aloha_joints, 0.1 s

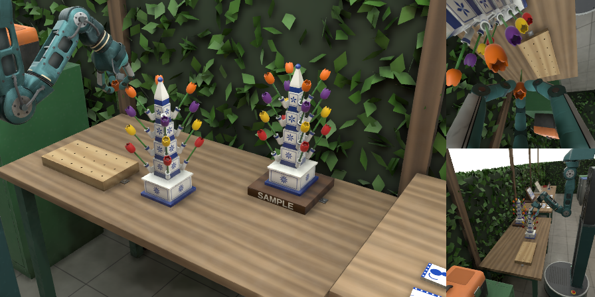R joints -1 -7 140 -17 -93 -120, 409 19 348, 34 32 -88, -56 82 8, 19, tips 0 -18 152, 14 8 152, -16 9 152. Torso joints 834. Base. Camera -505 -1069 836, 71 54 -45, 60 -80 -1
[-0.010, -0.114, 2.436, -0.290, -1.615, -2.088, 0.13, 0.000, -0.018, 0.152, 0.014, 0.008, 0.152, -0.016, 0.009, 0.152, 0.834, 0.000, 0.000, 0.000]

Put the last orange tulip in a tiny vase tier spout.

[0.297, -0.071, 2.502, -0.011, -1.654, -2.223, 0.02, 0.000, -0.011, 0.149, 0.003, 0.002, 0.146, -0.005, 0.004, 0.147, 0.834, 0.000, 0.000, 0.000]
